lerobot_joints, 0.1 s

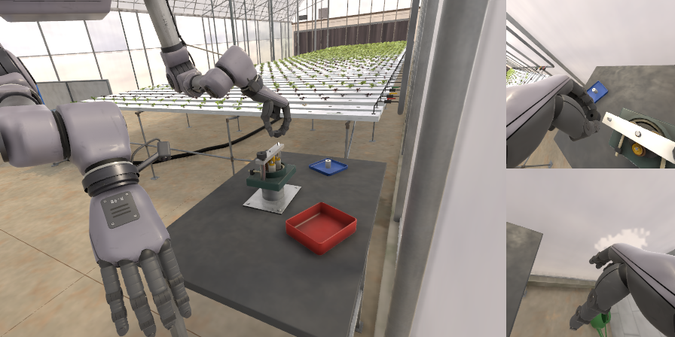R joints 29 -15 54 160 48 -168, 623 -6 134, 0 0 -100, 100 0 0, 96, tips 15 -12 123, 26 105 124, 5 106 125, -16 106 122, -40 102 103. L joints -15 14 111 -24 -92 84, 321 437 182, 0 0 -100, -14 -99 0, 18, tips 15 -30 124, 22 -63 125, 5 -63 124, -12 -43 56, -28 -40 51. Torso joints 700. Camera 928 -34 412, -77 48 -41, 56 83 -8
{"right_j1.pos": 29.2, "right_j2.pos": -14.8, "right_j3.pos": 54.1, "right_j4.pos": 160.0, "right_j5.pos": 47.8, "right_j6.pos": -168.3, "right_grip.pos": 100, "right_thumb_x.pos": 15.0, "right_thumb_y.pos": -12.0, "right_thumb_z.pos": 123.1, "right_index_x.pos": 25.9, "right_index_y.pos": 105.4, "right_index_z.pos": 124.4, "right_middle_x.pos": 5.0, "right_middle_y.pos": 106.3, "right_middle_z.pos": 125.3, "right_ring_x.pos": -16.1, "right_ring_y.pos": 106.2, "right_ring_z.pos": 121.7, "right_little_x.pos": -39.7, "right_little_y.pos": 102.0, "right_little_z.pos": 103.2, "left_j1.pos": -15.4, "left_j2.pos": 13.8, "left_j3.pos": 110.9, "left_j4.pos": -23.9, "left_j5.pos": -91.9, "left_j6.pos": 84.4, "left_grip.pos": 19, "left_thumb_x.pos": 14.7, "left_thumb_y.pos": -30.0, "left_thumb_z.pos": 123.6, "left_index_x.pos": 21.9, "left_index_y.pos": -63.5, "left_index_z.pos": 125.1, "left_middle_x.pos": 5.0, "left_middle_y.pos": -62.7, "left_middle_z.pos": 124.3, "left_ring_x.pos": -11.8, "left_ring_y.pos": -43.1, "left_ring_z.pos": 55.9, "left_little_x.pos": -27.7, "left_little_y.pos": -40.1, "left_little_z.pos": 51.0, "t1.pos": 699.6}

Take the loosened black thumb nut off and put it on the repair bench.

{"right_j1.pos": 29.2, "right_j2.pos": -14.9, "right_j3.pos": 54.1, "right_j4.pos": 159.9, "right_j5.pos": 47.8, "right_j6.pos": -168.3, "right_grip.pos": 100, "right_thumb_x.pos": 15.0, "right_thumb_y.pos": -12.0, "right_thumb_z.pos": 123.1, "right_index_x.pos": 25.9, "right_index_y.pos": 105.4, "right_index_z.pos": 124.4, "right_middle_x.pos": 5.0, "right_middle_y.pos": 106.3, "right_middle_z.pos": 125.3, "right_ring_x.pos": -16.1, "right_ring_y.pos": 106.2, "right_ring_z.pos": 121.8, "right_little_x.pos": -39.7, "right_little_y.pos": 102.0, "right_little_z.pos": 103.2, "left_j1.pos": -23.2, "left_j2.pos": 18.6, "left_j3.pos": 110.5, "left_j4.pos": -20.0, "left_j5.pos": -81.5, "left_j6.pos": 84.8, "left_grip.pos": 3, "left_thumb_x.pos": 16.8, "left_thumb_y.pos": -47.5, "left_thumb_z.pos": 117.8, "left_index_x.pos": 21.0, "left_index_y.pos": -52.5, "left_index_z.pos": 121.6, "left_middle_x.pos": 5.0, "left_middle_y.pos": -54.1, "left_middle_z.pos": 120.8, "left_ring_x.pos": -11.6, "left_ring_y.pos": -42.4, "left_ring_z.pos": 55.8, "left_little_x.pos": -27.5, "left_little_y.pos": -40.2, "left_little_z.pos": 50.9, "t1.pos": 699.6}
